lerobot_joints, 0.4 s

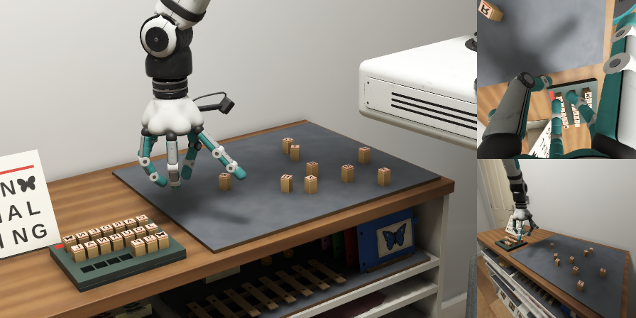R joints -35 47 100 1 33 -75, 506 312 952, 0 1 -100, -32 95 1, 34, tips 0 -25 147, 112 -36 130, 15 20 147, -15 20 147, -110 -36 132. Torso joints 840. Base. Camera -530 916 1444, 76 -54 -36, -59 -80 -4
{"j1.pos": -34.7, "j2.pos": 46.9, "j3.pos": 99.6, "j4.pos": 0.7, "j5.pos": 32.9, "j6.pos": -74.7, "grip.pos": 21, "thumb_x.pos": 0.0, "thumb_y.pos": -25.1, "thumb_z.pos": 147.2, "index_x.pos": 112.5, "index_y.pos": -36.5, "index_z.pos": 129.6, "middle_x.pos": 15.0, "middle_y.pos": 20.1, "middle_z.pos": 146.8, "ring_x.pos": -14.6, "ring_y.pos": 19.8, "ring_z.pos": 146.8, "little_x.pos": -109.6, "little_y.pos": -35.6, "little_z.pos": 132.2, "t1.pos": 840.3, "forward.pos": 0.0, "left.pos": 0.0, "turn_left.pos": 0.0}

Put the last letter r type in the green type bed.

{"j1.pos": -24.7, "j2.pos": 46.2, "j3.pos": 100.7, "j4.pos": 0.0, "j5.pos": 33.1, "j6.pos": -49.2, "grip.pos": 22, "thumb_x.pos": 0.0, "thumb_y.pos": -25.2, "thumb_z.pos": 147.2, "index_x.pos": 111.6, "index_y.pos": -36.4, "index_z.pos": 130.5, "middle_x.pos": 15.2, "middle_y.pos": 20.2, "middle_z.pos": 146.7, "ring_x.pos": -14.9, "ring_y.pos": 20.5, "ring_z.pos": 146.9, "little_x.pos": -113.1, "little_y.pos": -36.7, "little_z.pos": 128.6, "t1.pos": 840.3, "forward.pos": 0.0, "left.pos": 0.0, "turn_left.pos": 0.0}
